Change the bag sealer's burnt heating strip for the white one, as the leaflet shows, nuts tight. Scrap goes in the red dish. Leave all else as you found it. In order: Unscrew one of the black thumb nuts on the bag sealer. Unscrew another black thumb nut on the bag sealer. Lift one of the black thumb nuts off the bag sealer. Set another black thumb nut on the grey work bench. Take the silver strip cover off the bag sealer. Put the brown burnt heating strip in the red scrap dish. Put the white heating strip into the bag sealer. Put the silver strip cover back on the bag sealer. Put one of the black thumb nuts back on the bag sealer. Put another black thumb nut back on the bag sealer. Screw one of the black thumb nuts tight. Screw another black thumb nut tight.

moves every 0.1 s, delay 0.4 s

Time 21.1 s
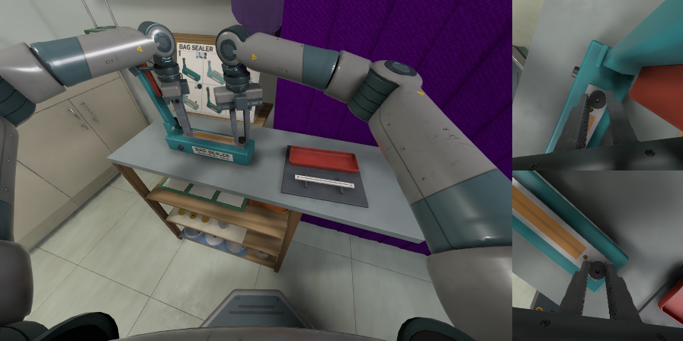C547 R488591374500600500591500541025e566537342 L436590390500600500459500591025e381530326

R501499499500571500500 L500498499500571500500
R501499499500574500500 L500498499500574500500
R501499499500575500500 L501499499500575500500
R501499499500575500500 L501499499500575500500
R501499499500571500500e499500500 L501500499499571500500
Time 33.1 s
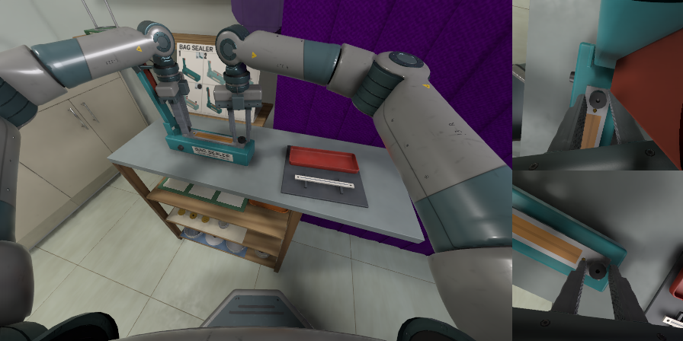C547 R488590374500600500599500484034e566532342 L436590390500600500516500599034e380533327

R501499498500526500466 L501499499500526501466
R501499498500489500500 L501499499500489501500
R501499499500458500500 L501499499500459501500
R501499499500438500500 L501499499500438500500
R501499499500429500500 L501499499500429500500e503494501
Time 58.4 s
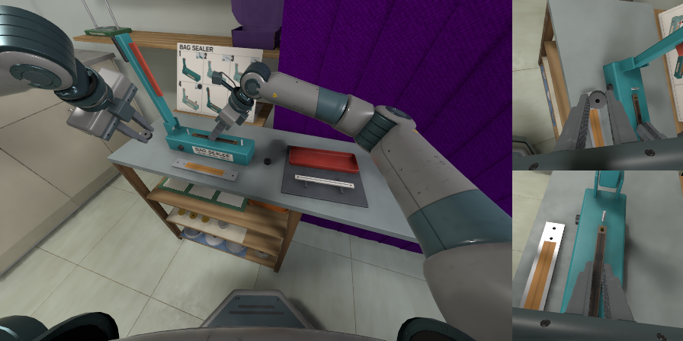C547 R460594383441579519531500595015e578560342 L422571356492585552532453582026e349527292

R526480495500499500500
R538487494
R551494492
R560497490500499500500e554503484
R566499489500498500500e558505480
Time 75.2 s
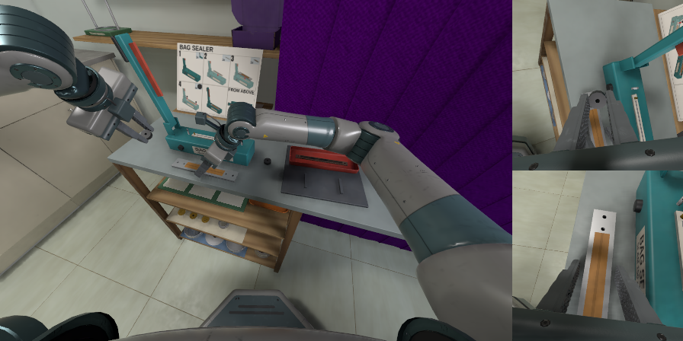C547 R452609358443580518530500595055e575569341 L422571356492585552532453582026e349527293

R501499499500500500460
hold
hold
hold
R501489500
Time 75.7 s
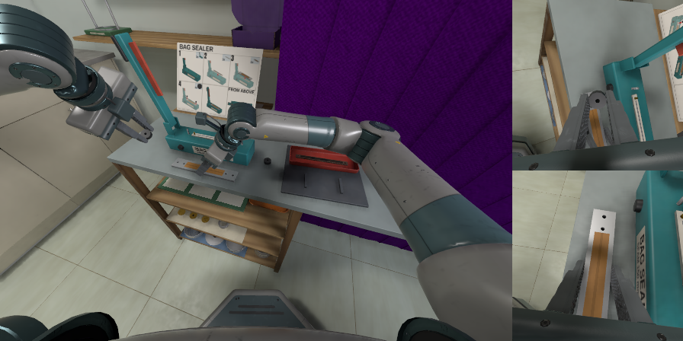C547 R452609358443580518530500595041e575569341 L422571356492585552532453582026e349527293

R501477500
R502461504
R504450508
R506445516
R509445525
R512454537
R515465546
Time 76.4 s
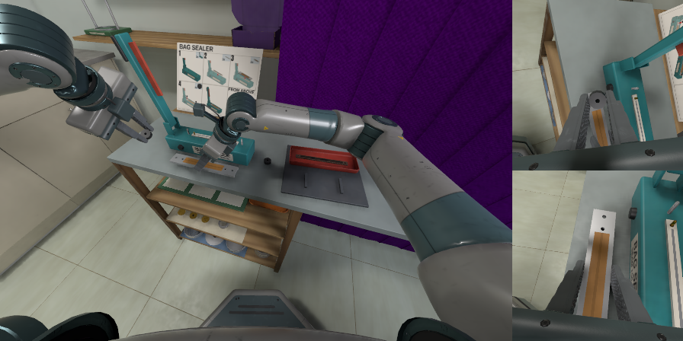C547 R453600360443580518530500595041e574563342 L422571356492585552532453582026e349527293

R517479549
R516489546501501501500
R511501532
R507510518
R503511506
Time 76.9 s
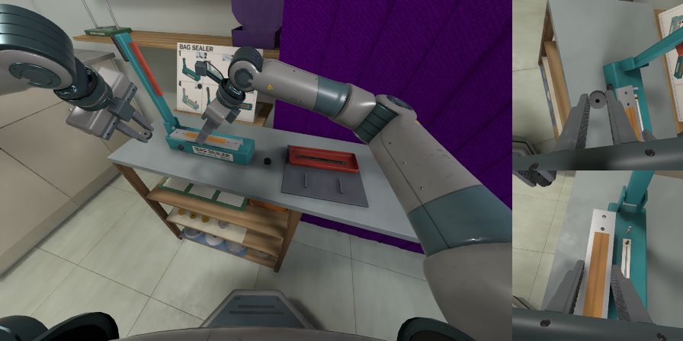C547 R457583374443580518530500595041e575553343 L422571356492585552532453582026e349527293

hold
hold
hold
hold
hold
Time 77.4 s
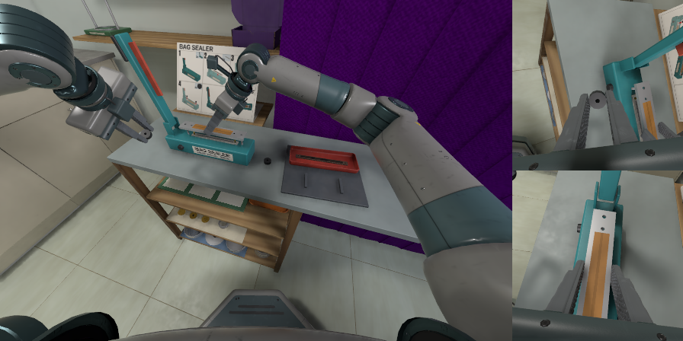C547 R460585383443580519531500595041e576555342 L422571356492585552532453582026e349527292

R501500500
R502501500500499500500
R502503500
R501504499
R501505499
R501505499
R501505499
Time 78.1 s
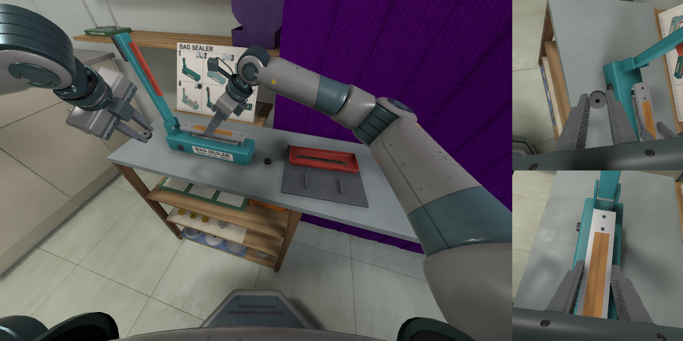C547 R460586383443580518530500595041e576555342 L422571356492585552532453582026e349527292

R501505499
R501505499
R501505498
R501505498
R501505499
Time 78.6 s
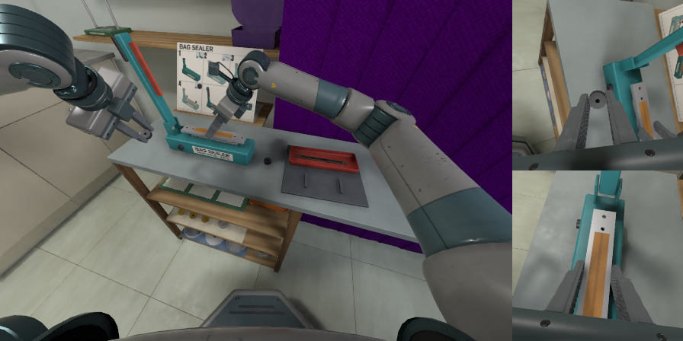C547 R460589383443580518530500595041e576557342 L422571356492585552532453582026e349527292

R501506499
R501506499
R501506499
R501505499
R501503499
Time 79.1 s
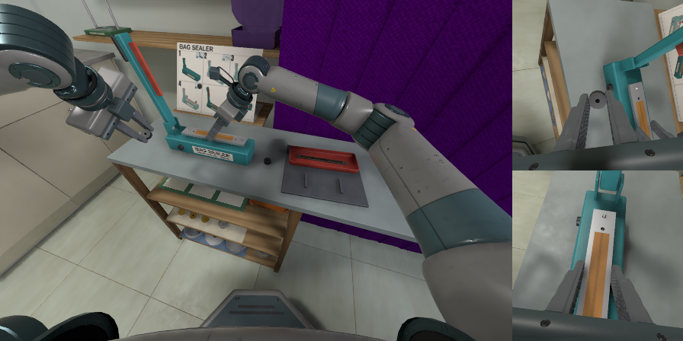C547 R460592383443580518530500595041e576559342 L422571356492585552532453582026e349527292

hold
hold
R501501499500500500514
hold
hold
hold
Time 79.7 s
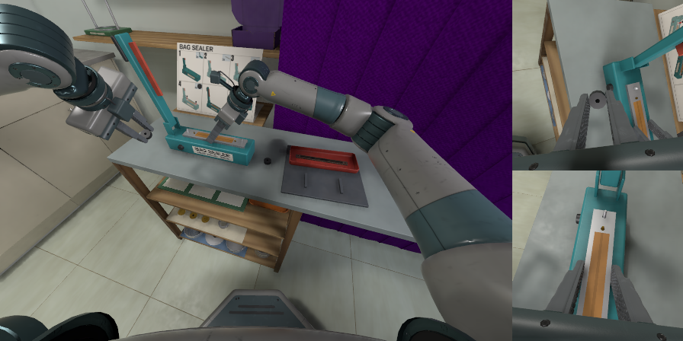C547 R460593383442580518530500595041e577560342 L422571356492585552532453582026e349527293

R500495498
R500485498
R507475497499502498500
R519470494497506495500
R533475489494510492500
R543485486492512489500
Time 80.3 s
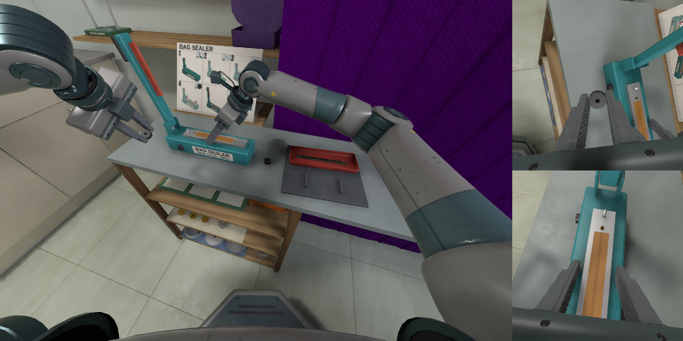C547 R460593383442580518530500595055e576559342 L422571356492585552532453582026e349527292

R549494484491514488500
R552499483490515487500
R553500483490515486503
R554502482490515485500
R553503482490516485500
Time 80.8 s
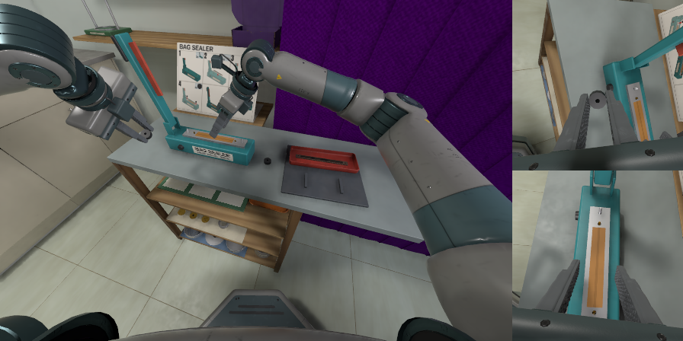C547 R470585380452586519540503592055e581549342 L422571356492585552532453582026e349527293

R553504482490516486500
R550508482490516486500e514487495
R548514483490515486500e511490496
R541522485490515486500
R534529488490514486500
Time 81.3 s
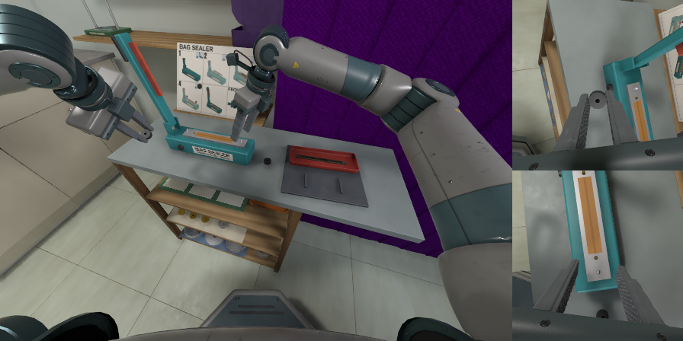C547 R491585373472595515560505580058e589542339 L422571356492585552532453582026e349527292

R524531490492513488500
R516527493494510490500
R510519495496507493500
R506510497
hold
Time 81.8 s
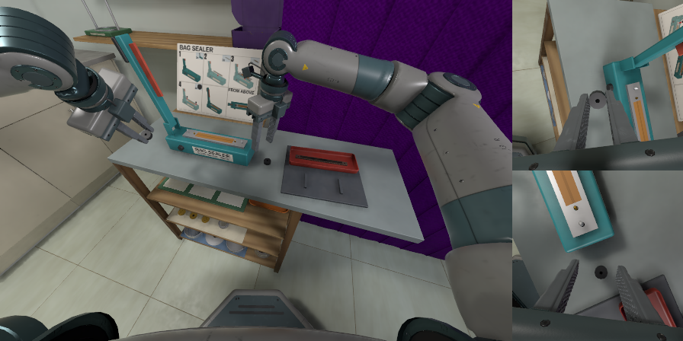C547 R507594367492600505576503565058e592542338 L422571356492585552532453582026e349528293

hold
hold
hold
R500507499500500501491
R500514499500500501487
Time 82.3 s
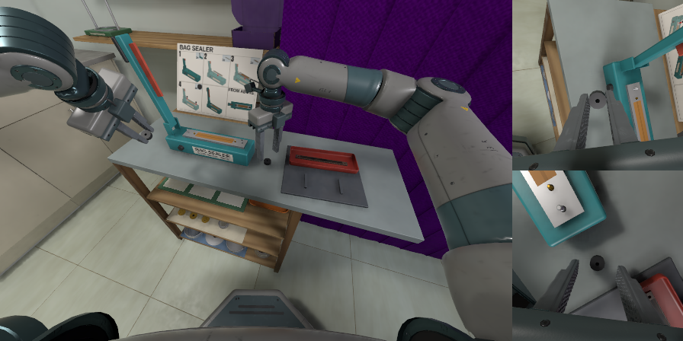C547 R511600366500600500581500559058e591543339 L422571356492585552532453582026e349528292

R500518499
R501518499500499500497
R500516499
R501514499
R501509499500500500500
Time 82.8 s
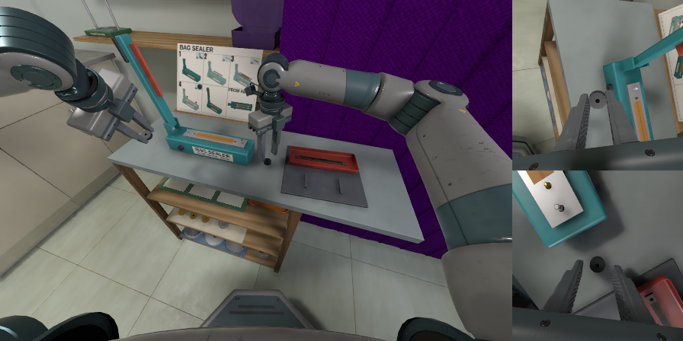C547 R511604366500600500581500559045e591546339 L422571356492585552532453582026e349528292

R501505499
hold
hold
R501499499500500500460
R501499499500500500460
